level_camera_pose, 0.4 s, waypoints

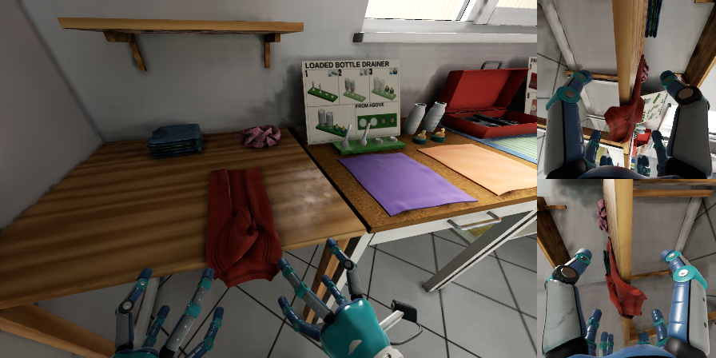R 68 316 146, -42 21 88, -62 65 -44, 118, tips 0 -66 123, 65 0 123, 0 65 124, -65 0 123. L -131 312 111, 5 20 98, -73 -66 17, 116, tips 0 64 123, 65 0 123, 0 -65 123, -65 0 123. Base. Head -11 37. Camera 1077, 0 60 80, 100 0 0
R517579287458521588438565456118t500500500i500500500m500500500r500500500 L467578278505520598427434517116t500500500i500500500m500500500r500500500 B500500500 E500500

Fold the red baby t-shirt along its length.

R511583291461512591436567463119i501500500m500501500r499500500 L470582283501512599428432510119t500503500i501500500m500499500r499500500
